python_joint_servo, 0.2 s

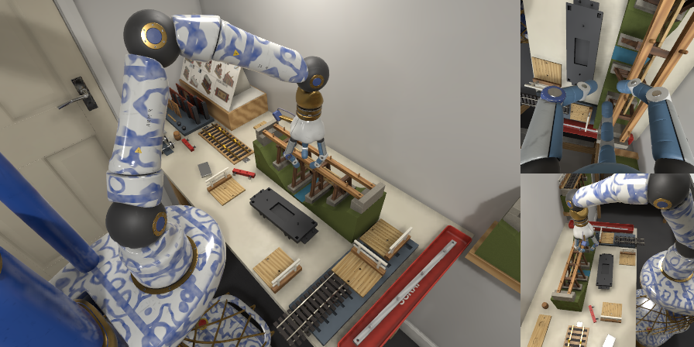R joints -25 33 -53 102 29 64 -14, 484 -111 203, -5 3 -100, 90 -43 -6, 33, tips 0 -24 146, 21 12 146, -21 12 146. Torso joints 573. Base. Camera -23 -452 778, 49 51 -71, 64 -76 -10
arm.servo_j([-0.430, 0.575, -0.932, 1.774, 0.514, 1.121, -0.245])
arm.gripper.move(0.033)
arm.move_thumb(0.000, -0.024, 0.146)
arm.move_index(0.021, 0.012, 0.146)
arm.move_middle(-0.021, 0.012, 0.146)
torso.move(0.573)
base.move(0.000, 0.000, 0.000)

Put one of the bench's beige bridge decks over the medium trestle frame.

arm.servo_j([-0.455, 0.540, -0.986, 1.879, 0.518, 1.067, -0.155])
arm.move_thumb(0.000, -0.025, 0.146)
arm.move_index(0.022, 0.012, 0.146)
